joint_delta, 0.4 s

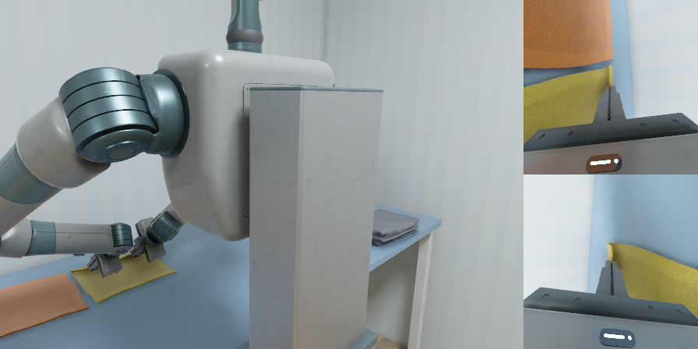R joints 72 17 -124 98 6 -75 31, 680 -65 27, 81 0 -59, -59 0 -81, 2. L joints 57 24 -102 99 -2 -74 11, 680 76 27, 81 0 -59, 59 0 81, 2. Torso joints 814. Base. Camera -443 455 563, 69 -69 -22, -71 -71 1

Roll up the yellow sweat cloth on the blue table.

R500501500500500501499510 L500500501499501501499510 B500500500
